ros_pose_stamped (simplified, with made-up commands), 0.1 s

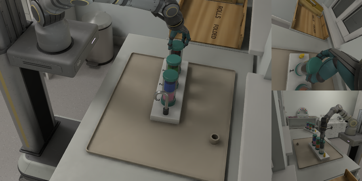R 537 116 172, -14 -15 -98, 65 73 -20, 53, tips 13 7 105, 21 72 105, 6 73 105. Base. Camera 680 -951 969, -20 68 -70, 96 28 0
pose: {position: {x: 0.5365, y: 0.1160, z: 0.1716}, orientation: {x: -0.356, y: -0.929, z: 0.096, w: 0.036}}
gripper: {position: 0.0532}
thumb: {thumb_x: 0.0131, thumb_y: 0.0070, thumb_z: 0.1047}
index: {index_x: 0.0209, index_y: 0.0723, index_z: 0.1052}
middle: {middle_x: 0.0058, middle_y: 0.0734, middle_z: 0.1052}
base: {forward: 0.0000, left: 0.0000, turn_left: 0.000}

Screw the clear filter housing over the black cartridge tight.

pose: {position: {x: 0.5371, y: 0.1148, z: 0.1716}, orientation: {x: -0.369, y: -0.924, z: 0.097, w: 0.037}}
gripper: {position: 0.0586}
thumb: {thumb_x: 0.0131, thumb_y: 0.0025, thumb_z: 0.1047}
index: {index_x: 0.0204, index_y: 0.0763, index_z: 0.1052}
middle: {middle_x: 0.0058, middle_y: 0.0769, middle_z: 0.1052}
base: {forward: 0.0000, left: -0.0002, turn_left: 0.000}
